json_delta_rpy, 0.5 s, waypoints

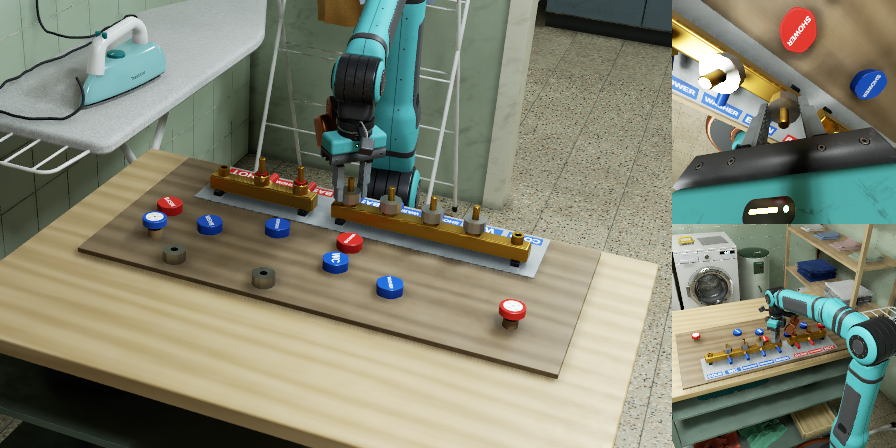R 572 165 81, 0 0 -100, 83 -55 0, 39. Base. Camera 2171 1005 1004, -77 -42 -48, -50 86 6

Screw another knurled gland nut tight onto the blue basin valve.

{"arm": {"position": {"x": 0.5, "y": -0.4, "z": -0.2}, "rotation": {"roll": 0.0, "pitch": 0.1, "yaw": -1.1}, "grip": 0.52}, "base": {"forward": -0.1, "left": 0.1, "turn_left": 0.0}}
